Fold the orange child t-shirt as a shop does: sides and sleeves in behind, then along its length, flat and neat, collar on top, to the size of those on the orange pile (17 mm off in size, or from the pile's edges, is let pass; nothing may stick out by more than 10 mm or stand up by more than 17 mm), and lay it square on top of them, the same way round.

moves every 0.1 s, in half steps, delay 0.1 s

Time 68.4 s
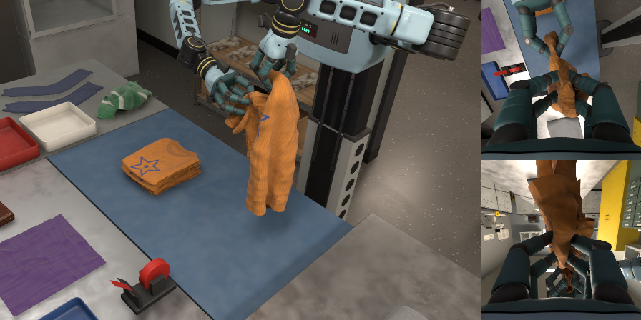C537 R512646497567533433571500570000t518490629i519506627m481509628r481492628e465611608 L525625487485598516584504554000t519510628i519494627m481492629r481509629e608583469

R488446522532500532500 L512510492515486509500
R490444521530500533500 L510510494515488509500
R491440520532500532500 L510510494515488509500
R493438519531500530500 L510512494516488511500
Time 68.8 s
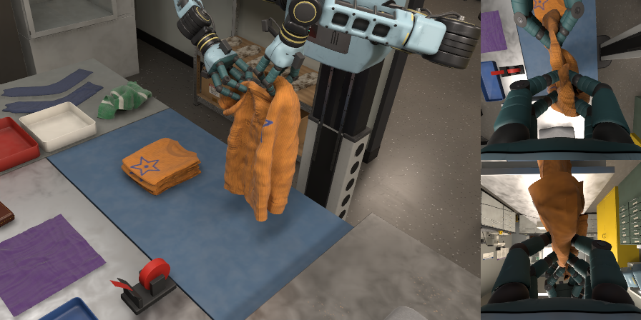C537 R510638500559555441571500570000t518490629i519506627m481509628r481492628e467592607 L526626486478595523579504561000t519510628i519494627m481492629r481509629e614587467

R494436516531500530500 L508512495516488511500
R498436515529500531500 L508512495516488511500
R499438513528500529500 L508512497515490509500
R500444512526500526500 L506510498513492509500
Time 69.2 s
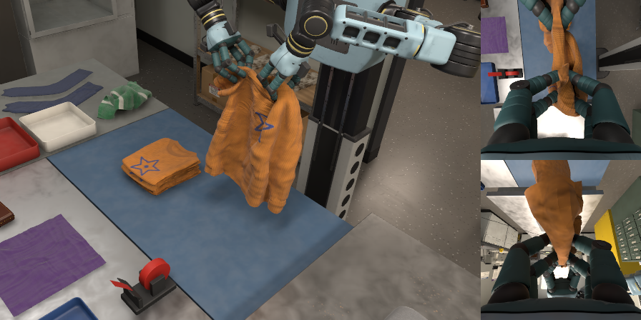C537 R508628503547574452571500570000t518490629i519506627m481509628r481492628e472576605 L527628484471591530575502567000t519510628i519494627m481492629r481509629e619591466

R501454509520500520500 L506508501510494505500
R502464506514500515500 L503506501508494505500
hold
hold
